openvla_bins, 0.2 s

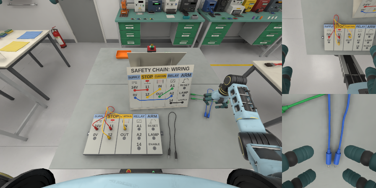R 469 71 700, 0 60 80, 91 34 -25, 35, tips 19 -26 110, 19 26 110, -19 26 111, -19 -26 110. L -271 -238 251, 0 61 80, 100 0 0, 112, tips 19 66 131, 19 -66 131, -19 -66 131, -19 66 131. Base. Head 0 53. Camera 1524, 0 -60 -80

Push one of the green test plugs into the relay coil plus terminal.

127 137 140 128 130 131 33 128 133 128 128 123 128 128 123 128 128 133 128 128 128 128 128 128 128 255 128 128 128 128 128 128 128 128 128 128 128 128 128 128 128 128 128
